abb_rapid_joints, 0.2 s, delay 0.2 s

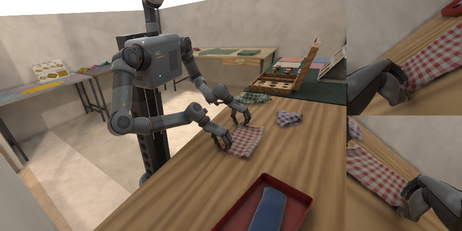R joints 20 43 -70 113 -19 -67 87, 479 -69 828, 22 2 -97, 97 2 22, 29, tips 17 24 123, 26 69 125, 6 69 125, -15 69 121. L joints -6 36 -39 116 -16 -61 62, 480 176 824, 15 0 -99, -98 -11 -15, 28, tips 17 -24 123, 26 -69 124, 6 -69 124, -15 -69 121. Torso joints 705. Base. Camera 749 -716 1379, -58 66 -47, 78 61 -11
T_ROB_R: MoveAbsJ [19.6,43.3,-70.0,113.3,-18.6,-67.4,87.3], vmax, fine, tool0;
T_ROB_R: g_MoveTo 28.9;
T_ROB_R: Set_thumb [16.9,24.0,123.2];
T_ROB_R: Set_index [25.6,69.4,124.7];
T_ROB_R: Set_middle [5.6,69.2,124.5];
T_ROB_R: Set_ring [-14.6,69.0,121.1];
T_ROB_L: MoveAbsJ [-6.1,35.8,-39.2,116.5,-15.6,-60.6,61.8], vmax, fine, tool0;
T_ROB_L: g_MoveTo 28.4;
T_ROB_L: Set_thumb [16.6,-24.3,123.2];
T_ROB_L: Set_index [25.5,-69.0,124.4];
T_ROB_L: Set_middle [5.6,-69.3,124.4];
T_ROB_L: Set_ring [-14.6,-69.1,121.0];
Set_torso [705.4];
Set_base [0.0,0.0,0.0];

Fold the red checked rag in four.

T_ROB_R: MoveAbsJ [20.8,42.9,-68.8,114.9,-11.5,-70.4,83.7], vmax, fine, tool0;
T_ROB_R: g_MoveTo 28.6;
T_ROB_R: Set_thumb [16.8,24.1,123.2];
T_ROB_R: Set_index [25.1,69.3,124.7];
T_ROB_R: Set_middle [5.6,69.5,124.2];
T_ROB_R: Set_ring [-14.1,69.2,121.1];
T_ROB_L: MoveAbsJ [-3.5,36.0,-38.5,117.7,-6.9,-66.5,57.9], vmax, fine, tool0;
T_ROB_L: g_MoveTo 28.6;
T_ROB_L: Set_thumb [16.6,-24.2,123.3];
T_ROB_L: Set_index [25.6,-68.7,124.1];
T_ROB_L: Set_middle [5.6,-69.4,124.4];
T_ROB_L: Set_ring [-14.1,-69.2,121.0];
